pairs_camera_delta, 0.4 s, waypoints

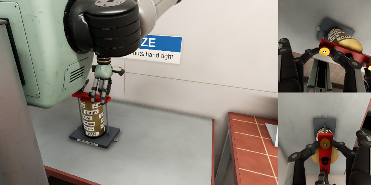R -155 5 883, -3 90 43, -25 41 -87, 26, tips 0 -22 145, 23 82 143, 0 22 146, -23 83 143. L -302 -19 928, -2 90 43, 100 4 -4, 26, tips 0 23 145, 23 -89 140, 0 -20 146, -23 -88 140. Base. Camera 650, 1 -90 -43

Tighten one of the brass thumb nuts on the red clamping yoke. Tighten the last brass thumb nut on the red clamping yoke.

R: position x=+0 y=-1 z=+0 rotation rx=+1.6 ry=-45.6 rz=-21.9 grip=+2 thumb thumb_x=+0 thumb_y=-1 thumb_z=+0 index index_x=+0 index_y=+18 index_z=-12 middle middle_x=+0 middle_y=+1 middle_z=+0 ring ring_x=+0 ring_y=+18 ring_z=-12 | L: position x=-1 y=+0 z=+0 rotation rx=+1.3 ry=-46.4 rz=-22.2 grip=+1 thumb thumb_x=+0 thumb_y=+0 thumb_z=+0 index index_x=+0 index_y=-6 index_z=-4 middle middle_x=+0 middle_y=-1 middle_z=+0 ring ring_x=+0 ring_y=-8 ring_z=-5 | base forward=+1 left=+0 turn_left=+0.0
